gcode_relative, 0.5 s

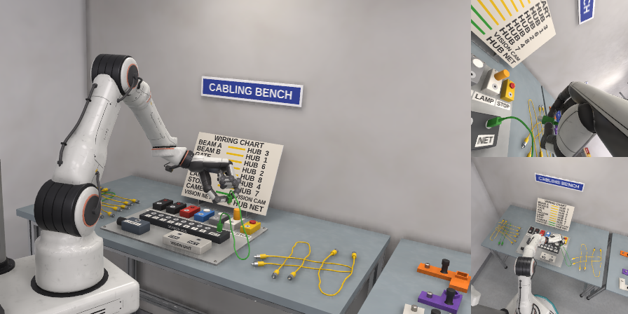R 686 137 171, 16 -57 -80, 93 -19 32, 1, tips 24 51 155, 25 82 157, 9 64 89, -14 61 79, -31 60 72. Base. Camera -343 -965 671, 67 71 -22, 73 -68 6

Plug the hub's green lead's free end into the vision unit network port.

G91 G1 X-74.6 Y19.4 Z-9.7 A-18.1 B15.1 C16.2 S0.0
